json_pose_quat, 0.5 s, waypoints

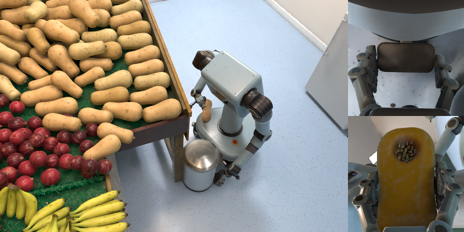R 141 -132 423, 32 93 17, -28 26 -92, 88. L 284 206 40, 27 -31 -91, -76 -64 -1, 88. Camera 1024 680 1864, -36 -50 -79, -80 60 -1
{"right": {"position": [0.141, -0.132, 0.423], "rotation": [0.764, -0.606, 0.220, 0.010], "gripper": 0.088}, "left": {"position": [0.284, 0.206, 0.040], "rotation": [0.086, 0.886, -0.413, 0.195], "gripper": 0.088}}

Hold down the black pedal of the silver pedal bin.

{"right": {"rotation": [0.764, -0.606, 0.221, 0.010], "gripper": 0.071}, "left": {"position": [0.275, 0.208, 0.039], "rotation": [0.081, 0.895, -0.391, 0.198], "gripper": 0.078}}
